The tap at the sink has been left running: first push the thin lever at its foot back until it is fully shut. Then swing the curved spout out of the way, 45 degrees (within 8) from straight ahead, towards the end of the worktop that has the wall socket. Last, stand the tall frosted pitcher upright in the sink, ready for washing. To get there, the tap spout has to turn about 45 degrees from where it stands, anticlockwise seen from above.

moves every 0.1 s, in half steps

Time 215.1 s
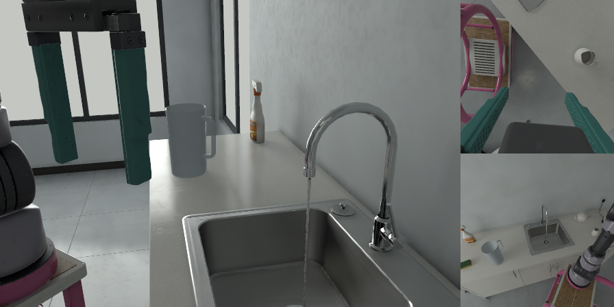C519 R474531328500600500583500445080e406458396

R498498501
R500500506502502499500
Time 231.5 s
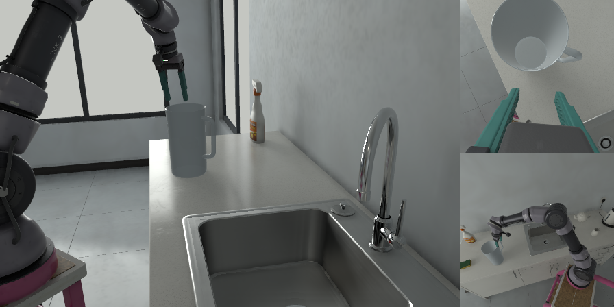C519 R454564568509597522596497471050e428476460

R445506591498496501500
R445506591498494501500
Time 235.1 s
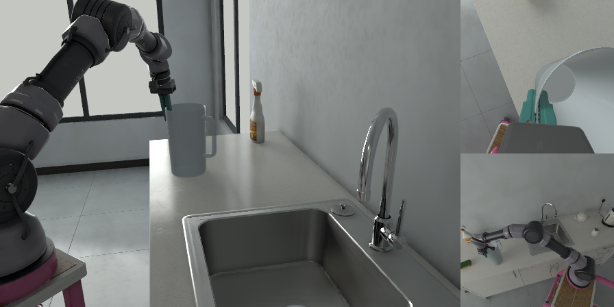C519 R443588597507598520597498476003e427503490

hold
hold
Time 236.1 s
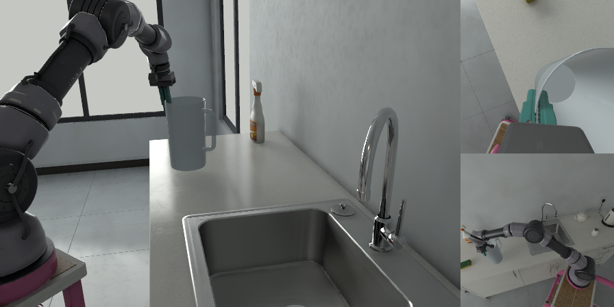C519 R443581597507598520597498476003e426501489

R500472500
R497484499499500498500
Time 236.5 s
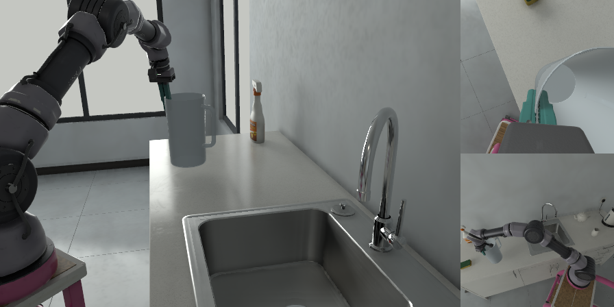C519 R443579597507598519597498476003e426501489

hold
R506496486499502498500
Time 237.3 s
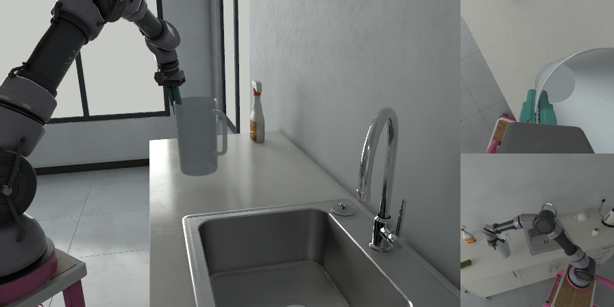C519 R456579575510598519594497466003e430487474

R554496405498514501500e519458435
R555496403497514499500
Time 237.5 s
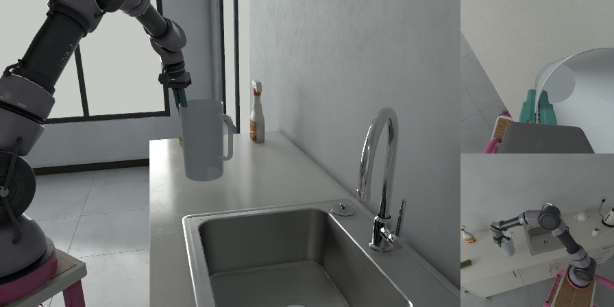C519 R462579565510598519592498461003e432483467

R555496403497512499500
R554494405499512498500
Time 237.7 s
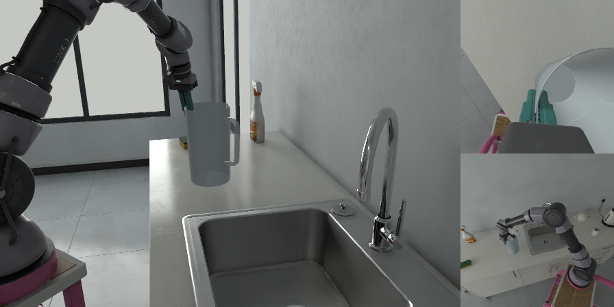C519 R468579555511598518590498457003e433478460

R554496405499514498500
R554496405499514498500
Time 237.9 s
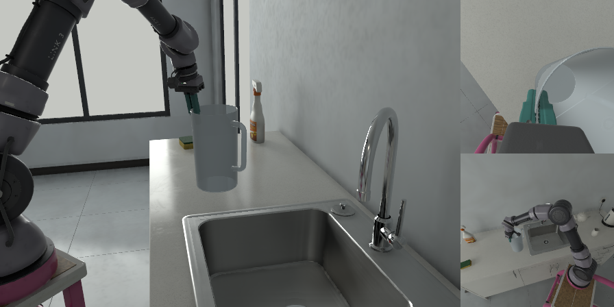C519 R474579544512598518588498452003e433475453

R554496405497512499500
R554496405497512499500
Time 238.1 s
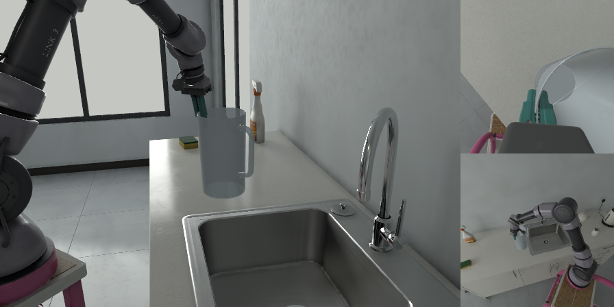C519 R480579534513598517586497448003e433472448

R554496405499514498500
R555494403499514498500
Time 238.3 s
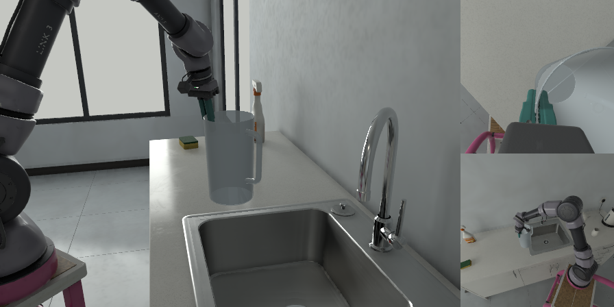C519 R486579524514598516583497444003e433470442

R553494403497512499500
R552496406497512499500
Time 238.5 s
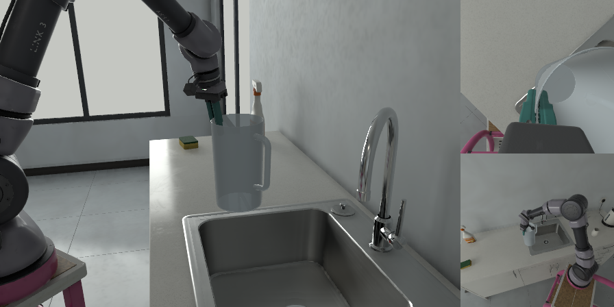C519 R492579514515598515580497440003e432468437

R554496405499512498500
R554496405499514498500
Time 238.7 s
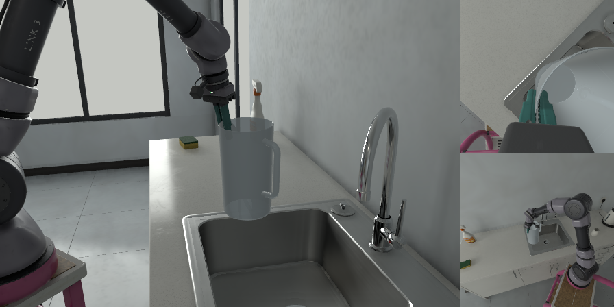C519 R498579504516598515577497437003e432467433

R554496405497514499500
R550504408497512499500
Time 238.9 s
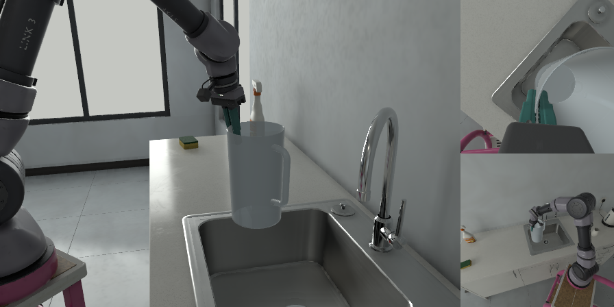C519 R504579494516598514574497433003e432466429

R548516415500512500500
R536542434500510500500e532510481
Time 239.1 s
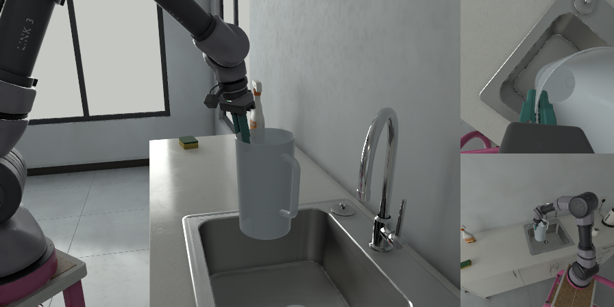C519 R509582485517598513571498430003e434466426

R523568455497506499500e543518497
R510590480e549526516
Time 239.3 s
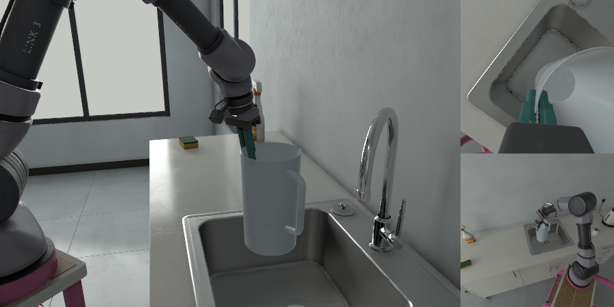C519 R511591481517598513570497429003e439468425

R500600494e553532529
R496604499e555538535
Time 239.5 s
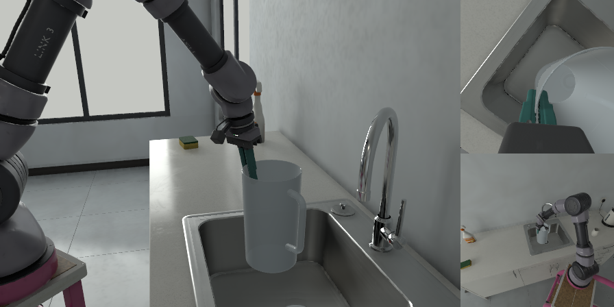C519 R512603481517598512570497429003e445471428

R496600499e554542537
R496592499e548542537
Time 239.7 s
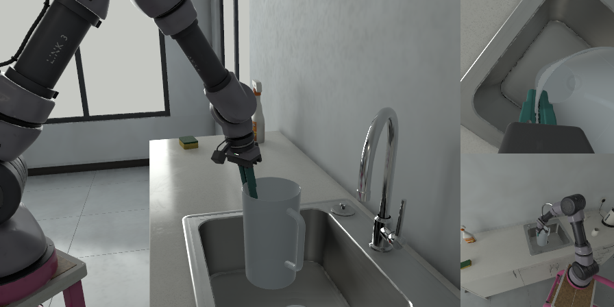C519 R512614481517598512570497429003e451476432

R497576499e541538535
R497554499e528530529
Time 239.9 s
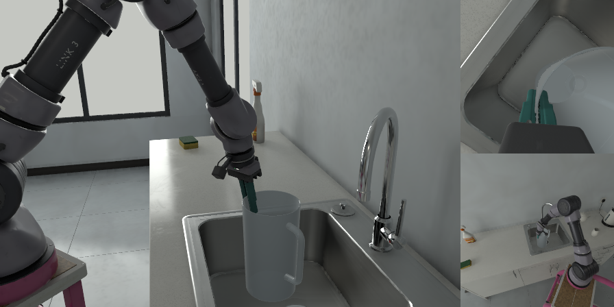C519 R512622481517598512570497429003e456480435

R496536501e517522522
R497528499e514516519
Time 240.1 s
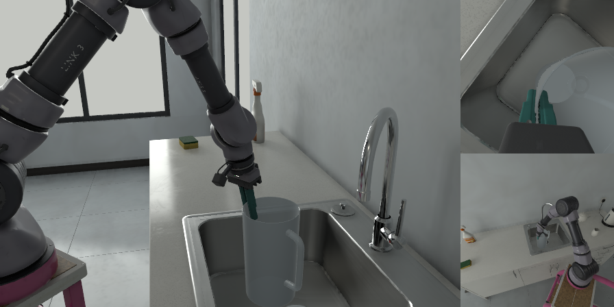C519 R511626481517598512570497429003e458483437

R497526499e512516517
R497522499e511514515
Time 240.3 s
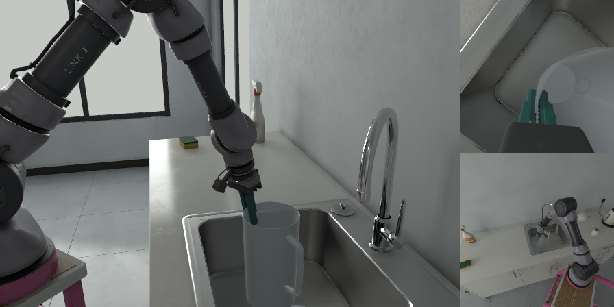C519 R512629481517598512570497429003e460485439

R496518499e509512514
R497508499e503508510
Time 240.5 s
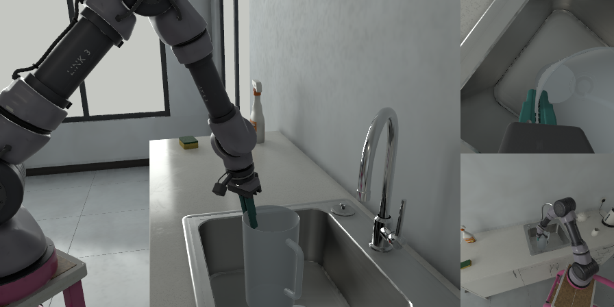C519 R511631481517598512570497429003e461486440

R497500499e500502506
Re499502504
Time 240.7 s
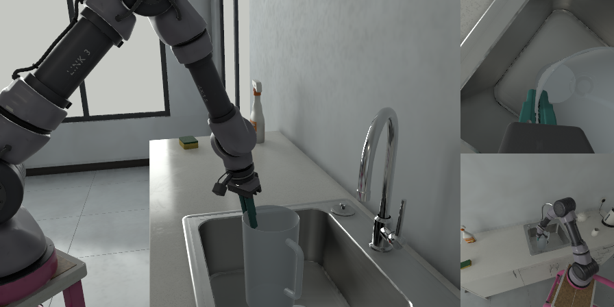C519 R511631481517598512570497429003e461486440

hold
R497502499502500499539
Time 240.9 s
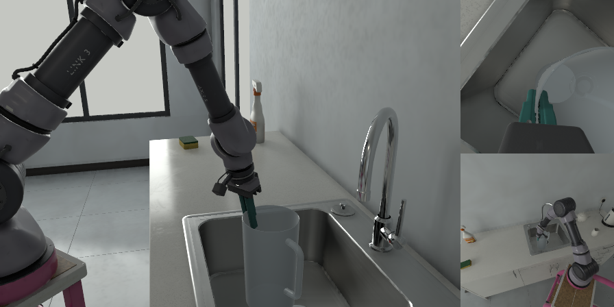C519 R511631481517598512570497429003e461486440

hold
R498502501500500500500
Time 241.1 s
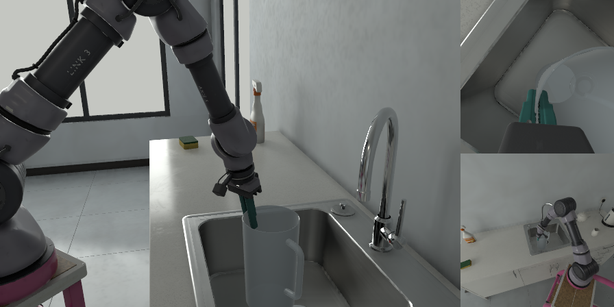C519 R511631481517598513570497429012e461486439

hold
hold
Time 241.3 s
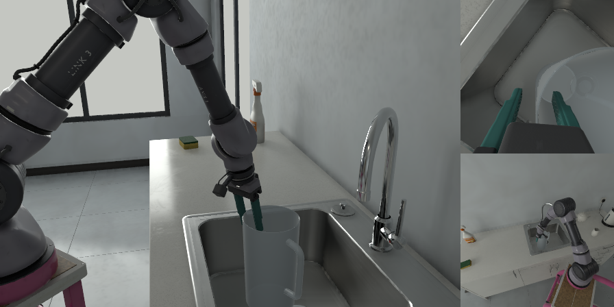C519 R511632481517598513570497429042e462487440

hold
R497494499
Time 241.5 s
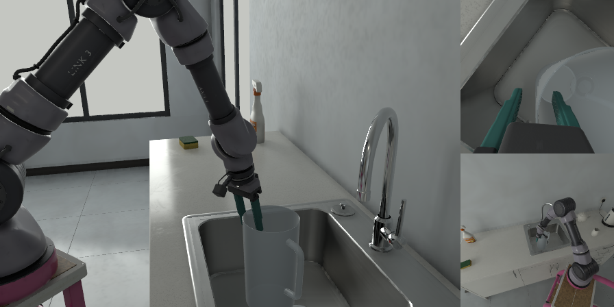C519 R511632481517598513570497429042e462487440

R497486497
R494476496
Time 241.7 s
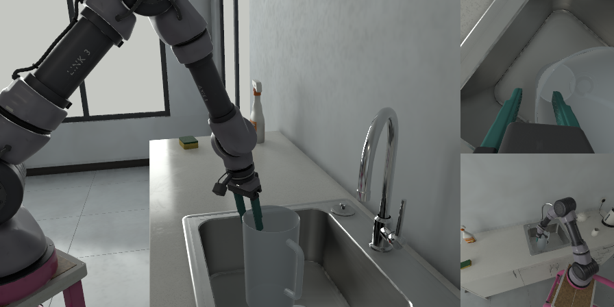C519 R511630481517598513570497428042e461486439

R490456495e471472488
R485436492e459460477
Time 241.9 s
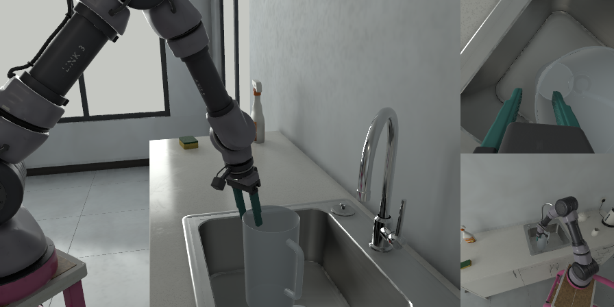C519 R510625480517598513570497429042e458483438

R480418490
R479410488500500500538
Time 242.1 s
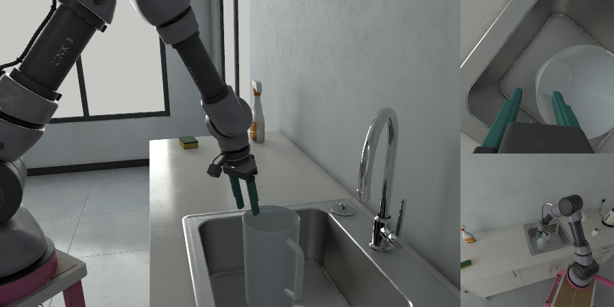C519 R509616479517598513570497428042e453478434

R473408488
R465410488
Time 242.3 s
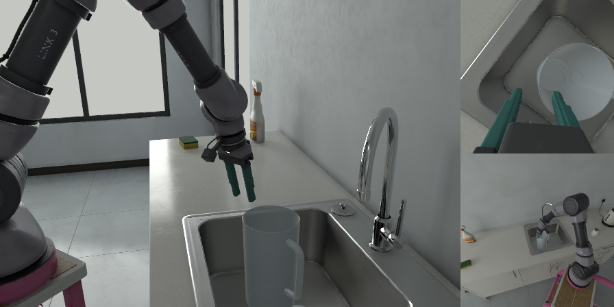C519 R506606478517598513570497428042e446473430

R465420490
R468434491
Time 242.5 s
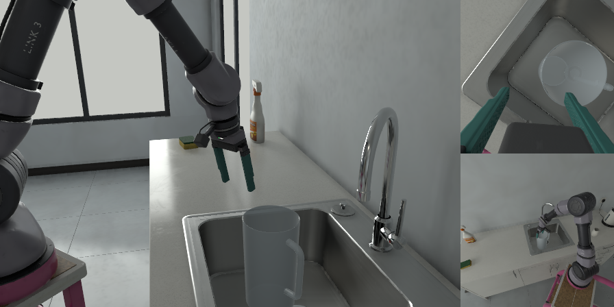C519 R502598477517598513570497428080e439468426

R475454493
R484470497
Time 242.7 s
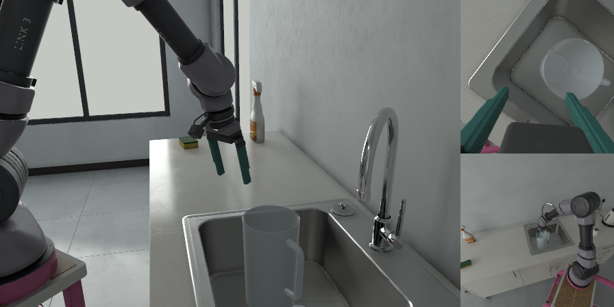C519 R500594476517598513570497428080e434466424

R493486498
hold
